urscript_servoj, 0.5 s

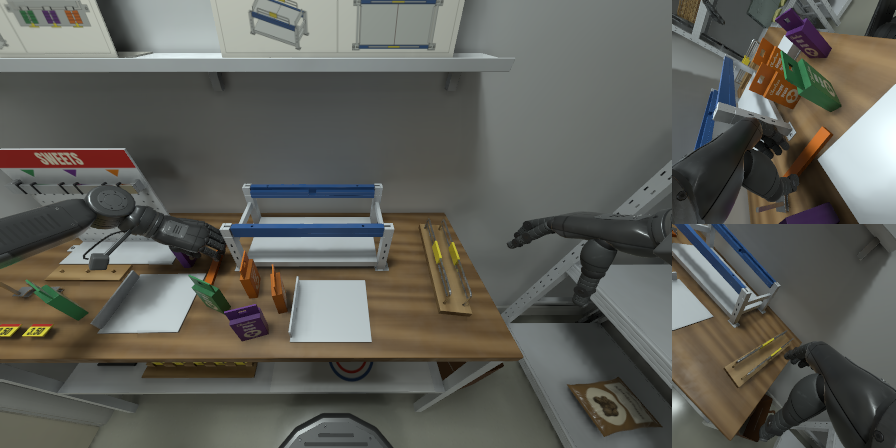R joints 111 97 -80 132 -88 75 -157, 352 -348 214, 0 0 -100, 97 26 0, 96, tips 15 -12 123, 21 106 124, 4 106 125, -13 107 122, -28 104 102. L joints 105 67 -113 86 132 -56 -98, 507 343 54, 30 0 -95, 6 100 2, 38, tips 15 -20 124, 21 -73 125, 4 -73 125, -12 -74 121, -28 -76 109. Torso joints 229. Base. Head 0 37. Camera 129 0 522, 73 0 -68, 0 -100 0
servoj([1.9428, 1.6870, -1.4036, 2.3118, -1.5407, 1.3135, -2.7403]) # right
rq_move(0) # right
set_thumb([0.015, -0.012, 0.123]) # right
set_index([0.021, 0.106, 0.124]) # right
set_middle([0.004, 0.106, 0.125]) # right
set_ring([-0.013, 0.107, 0.122]) # right
set_little([-0.028, 0.104, 0.102]) # right
servoj([1.8263, 1.1681, -1.9659, 1.5012, 2.3075, -0.9848, -1.7070]) # left
rq_move(154) # left
set_thumb([0.015, -0.020, 0.124]) # left
set_index([0.021, -0.073, 0.125]) # left
set_middle([0.004, -0.073, 0.125]) # left
set_ring([-0.012, -0.074, 0.121]) # left
set_little([-0.028, -0.076, 0.109]) # left
set_torso([0.229])
set_base([0.000, 0.000, 0.0000])
set_head([0.0001, 0.6499])

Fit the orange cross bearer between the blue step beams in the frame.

servoj([1.8297, 1.0978, -1.9769, 1.4154, 2.3356, -1.0731, -1.5519]) # left
rq_move(153) # left
set_middle([0.004, -0.074, 0.125]) # left
set_ring([-0.012, -0.074, 0.122]) # left
set_little([-0.027, -0.075, 0.109]) # left
set_base([0.000, 0.000, -0.0004])
set_head([-0.0001, 0.6488])
